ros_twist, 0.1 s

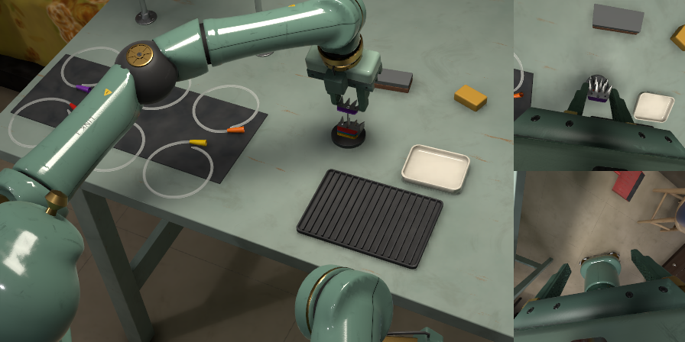R 535 -97 171, 0 0 -100, 0 -100 0, 110. L 721 469 81, 14 15 -98, 77 -64 1, 39. Camera 418 -507 1062, 9 66 -74, 97 -24 -10

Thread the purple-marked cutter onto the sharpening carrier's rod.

right_twist: {linear: {x: 0.000, y: 0.000, z: 0.000}, angular: {x: 0.00, y: 0.00, z: 0.00}}
right_gripper: {position: 0.110}
left_twist: {linear: {x: 0.000, y: 0.000, z: 0.000}, angular: {x: 0.00, y: 0.00, z: 0.00}}
left_gripper: {position: 0.033}
